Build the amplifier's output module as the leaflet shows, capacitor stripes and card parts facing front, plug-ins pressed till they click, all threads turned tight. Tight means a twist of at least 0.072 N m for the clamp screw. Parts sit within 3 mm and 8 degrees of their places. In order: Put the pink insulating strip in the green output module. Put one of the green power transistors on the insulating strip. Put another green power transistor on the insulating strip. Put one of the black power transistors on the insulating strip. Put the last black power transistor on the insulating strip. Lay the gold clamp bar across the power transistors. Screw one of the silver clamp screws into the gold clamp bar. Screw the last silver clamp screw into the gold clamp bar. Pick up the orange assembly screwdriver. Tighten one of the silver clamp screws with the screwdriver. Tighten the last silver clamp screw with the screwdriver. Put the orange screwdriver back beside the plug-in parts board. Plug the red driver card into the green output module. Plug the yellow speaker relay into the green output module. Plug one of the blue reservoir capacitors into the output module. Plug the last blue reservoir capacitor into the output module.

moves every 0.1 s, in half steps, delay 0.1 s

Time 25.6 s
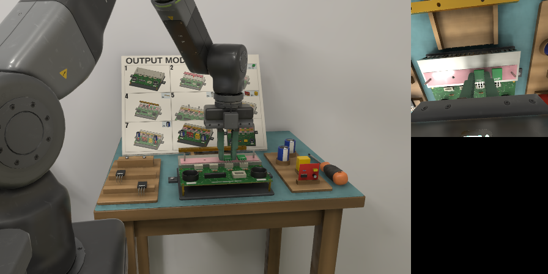C518 R514582453500600500599500511019e475452409

hold
hold
R498498496
R496486497
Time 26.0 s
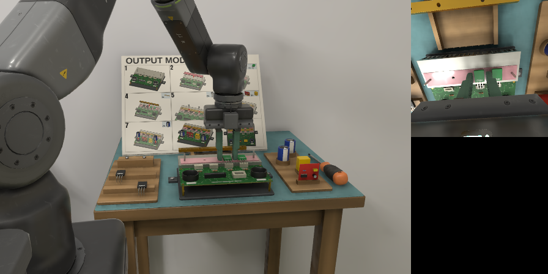C518 R514582453500600500599500511026e475452409

R490472494
R466462480
R439462465
R419476454
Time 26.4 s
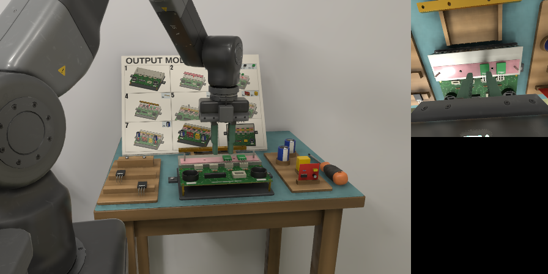C518 R505575448500600500599500511026e470446404

R408490450500502500500
R405498449
R406498447
R406500445
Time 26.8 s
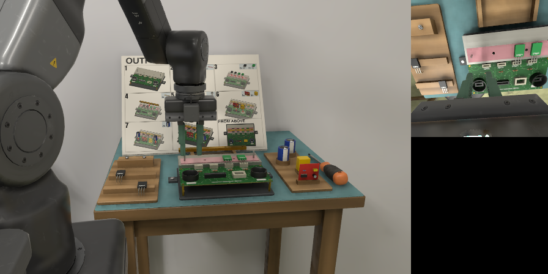C518 R488575439500600500599500510026e459439398

R406506447500502500500
R413520452
R426532460
R452538474
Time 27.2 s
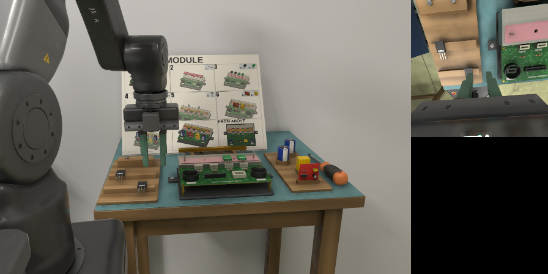C518 R470579429501600501600499510026e449436396

R475534485
R492520493
hold
hold
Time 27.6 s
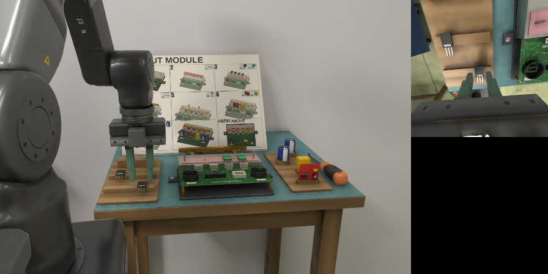C518 R467584427500600500600500510026e448439400

R500498500
hold
hold
R500500500
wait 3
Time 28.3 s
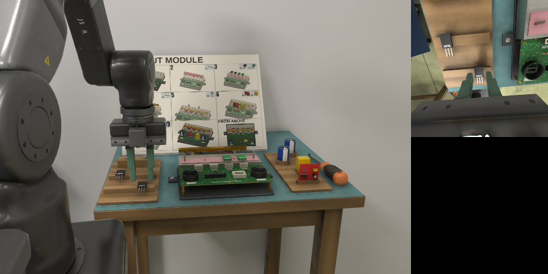C518 R467584427500600500600500510026e448439400

R500508500
R500516500
R499520498
R499516498
R499508498
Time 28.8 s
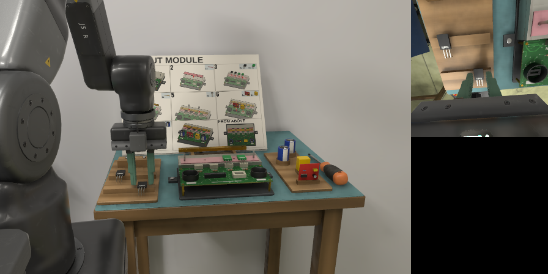C518 R467587427500600500600500510026e448441404

R499502498
hold
hold
R499500498500500500474
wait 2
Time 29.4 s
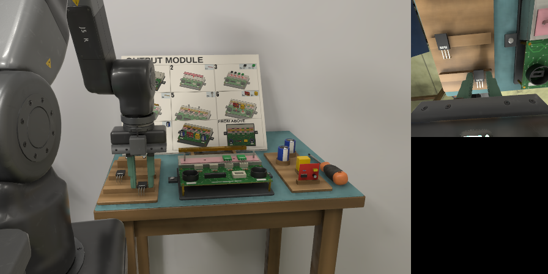C518 R467588427500600500600500510026e448442404

hold
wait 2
R500490500
R500472500
R514456507
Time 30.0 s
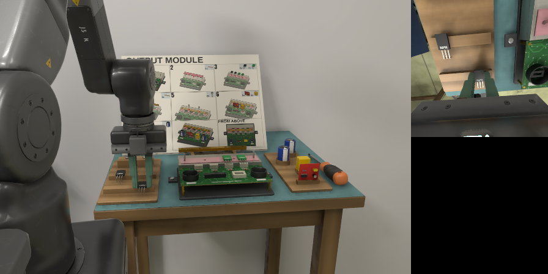C518 R467586427500600500600500510019e448440402

R537444522
R562448537
R581466550
R593484558500498500500
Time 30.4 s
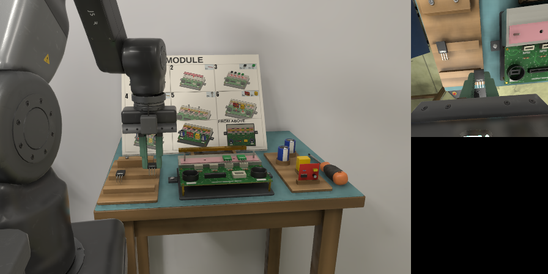C518 R476576433500600500600500510019e454437396

R596496559
R593500558499498498500
R588504556
R571510544
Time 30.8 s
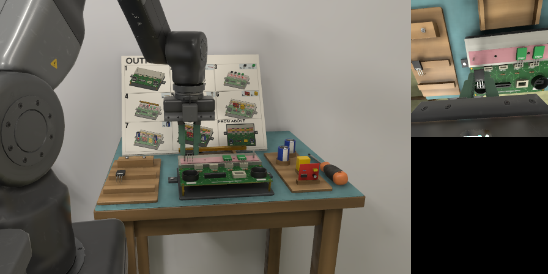C518 R497576446500600500599500511019e465444403

R546518527
R521518512
hold
R499500498
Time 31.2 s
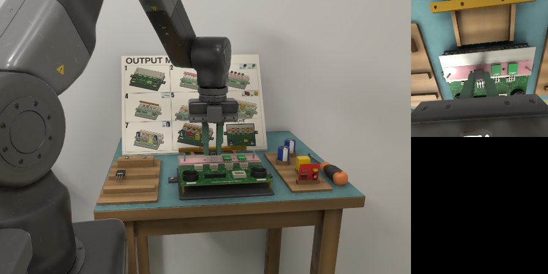C518 R506579452500600500599500511019e469448407

hold
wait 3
R496498497
hold
hold
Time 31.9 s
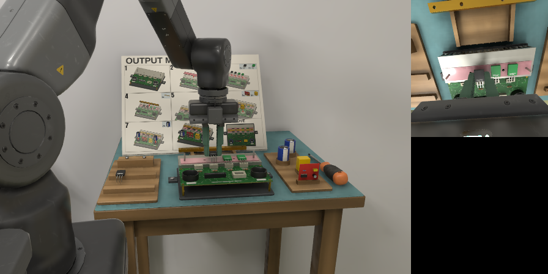C518 R505579452500600500599500511019e469448407

hold
R499500498500498500500
R499504498
R498508496
R498508496
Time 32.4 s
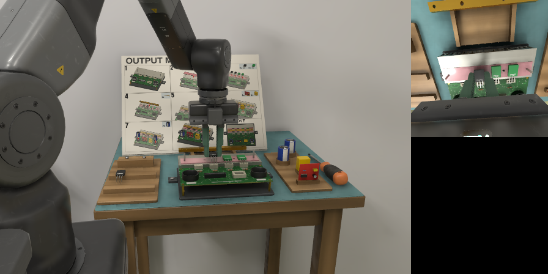C518 R505580452500600500599500512019e470449408

R499510498
R499512498
hold
hold
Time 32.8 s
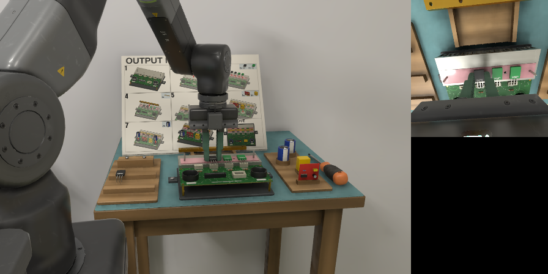C518 R505582452500600500599500512019e470450409

hold
hold
R499500498500500500510
R499500498500500500507
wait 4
